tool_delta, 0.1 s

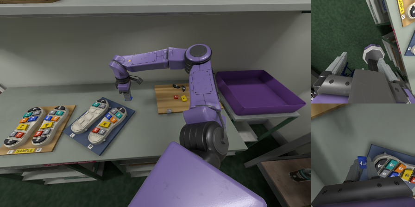R -162 483 481, 2 100 0, -1 0 -100, 23. L -546 286 -93, 0 100 0, 59 0 81, 94. Base. Head -54 48. Camera 1417, 0 75 67, 100 0 0

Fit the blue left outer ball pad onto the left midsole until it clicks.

R412533499500498515477 L500500500500500500500 B500500500
